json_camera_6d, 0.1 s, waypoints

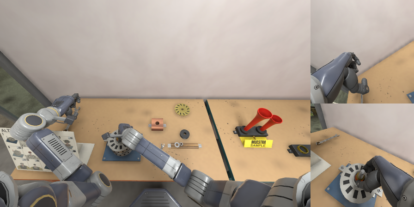R -204 190 706, -39 64 66, -16 -75 64, 16, tips 15 24 124, 15 66 126, 6 44 66, -10 42 59, -22 41 54. L -386 24 625, 0 29 96, -1 96 -29, 29, tips 16 -16 107, 16 -78 107, 7 -43 74, -10 -40 66, -22 -39 60. Base. Head 0 50. Camera 810, 0 -64 -77
{"right": {"position": [-0.204, 0.190, 0.706], "rotation": [-0.906, -0.146, -0.398, -0.160, -0.751, 0.640], "gripper": 0.016, "thumb": [0.015, 0.024, 0.124], "index": [0.015, 0.066, 0.126], "middle": [0.006, 0.044, 0.066], "ring": [-0.010, 0.042, 0.059], "little": [-0.022, 0.041, 0.054]}, "left": {"position": [-0.386, 0.024, 0.625], "rotation": [1.000, 0.011, -0.007, -0.013, 0.958, -0.287], "gripper": 0.029, "thumb": [0.016, -0.016, 0.107], "index": [0.016, -0.078, 0.107], "middle": [0.007, -0.043, 0.074], "ring": [-0.010, -0.040, 0.066], "little": [-0.022, -0.039, 0.060]}, "base": [0.000, 0.000, 0.000], "head": [0.001, 0.872]}

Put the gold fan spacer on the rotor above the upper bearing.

{"right": {"position": [-0.204, 0.185, 0.701], "rotation": [-0.906, -0.146, -0.397, -0.160, -0.751, 0.640], "gripper": 0.019, "thumb": [0.015, 0.021, 0.124], "index": [0.015, 0.069, 0.126], "middle": [0.006, 0.044, 0.065], "ring": [-0.010, 0.042, 0.059], "little": [-0.021, 0.041, 0.052]}, "left": {"position": [-0.385, 0.024, 0.625], "rotation": [1.000, 0.012, -0.006, -0.013, 0.958, -0.287], "gripper": 0.029, "thumb": [0.016, -0.016, 0.106], "index": [0.015, -0.079, 0.107], "middle": [0.007, -0.044, 0.073], "ring": [-0.010, -0.042, 0.065], "little": [-0.021, -0.039, 0.060]}, "base": [0.000, 0.000, 0.001], "head": [0.001, 0.871]}
